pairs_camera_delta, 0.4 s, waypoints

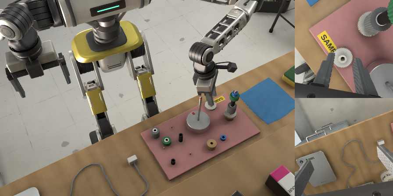R -269 -33 851, 6 62 78, 94 -31 17, 110. L 227 -1 1140, 30 65 70, -31 76 -57, 32. Base. Camera 970, -6 -62 -79

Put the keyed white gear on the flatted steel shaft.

L: position x=+0 y=-1 z=-1 rotation rx=-4.2 ry=+5.5 rz=-14.7 | base forward=+0 left=+0 turn_left=+0.0
